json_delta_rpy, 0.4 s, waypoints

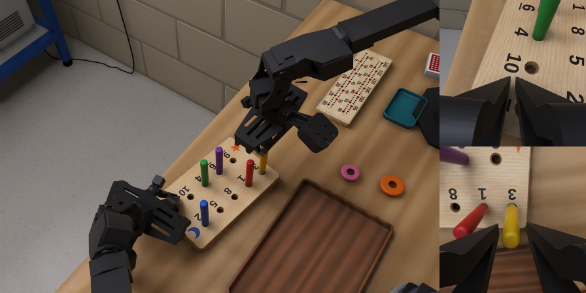R 344 -99 101, 0 0 -100, -10 -100 0, 24. L 444 55 32, 3 -70 -71, -100 -4 0, 4. Camera 132 341 771, 34 -48 -81, -82 -58 -1

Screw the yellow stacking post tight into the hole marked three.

{"right": {"position": {"x": 0.1, "y": 0.1, "z": 0.2}, "rotation": {"roll": 0.4, "pitch": -0.5, "yaw": -0.3}}, "left": {"position": {"x": 0.4, "y": -0.6, "z": -1.2}, "rotation": {"roll": -1.1, "pitch": -0.6, "yaw": 0.3}}}
